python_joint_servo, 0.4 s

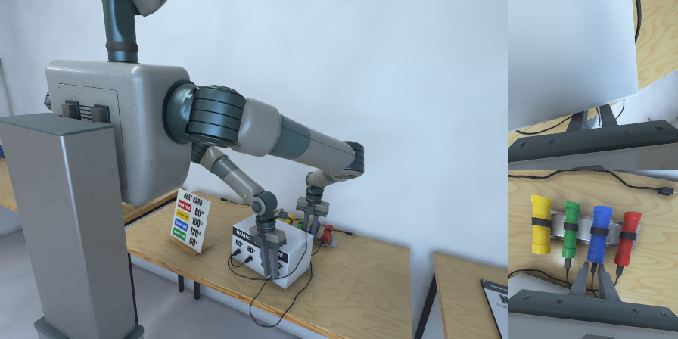R joints 69 34 -105 65 -96 59 -146, 672 -316 59, 0 0 -100, 2 -100 0, 22. L joints 63 -17 -115 77 -113 58 -92, 361 -274 59, -6 -20 -98, -27 -94 21, 22. Torso joints 924. Base. Camera -420 -574 739, 85 42 -33, 46 -89 5
right.servo_j([1.205, 0.592, -1.833, 1.133, -1.668, 1.024, -2.548])
right.gripper.move(0.022)
left.servo_j([1.095, -0.293, -2.011, 1.351, -1.968, 1.005, -1.608])
left.gripper.move(0.022)
torso.move(0.924)
base.move(0.000, 0.000, 0.000)

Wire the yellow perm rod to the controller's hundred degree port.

right.servo_j([1.246, 0.627, -1.845, 1.212, -1.677, 1.041, -2.487])
left.servo_j([1.146, -0.263, -1.987, 1.462, -1.972, 1.046, -1.529])
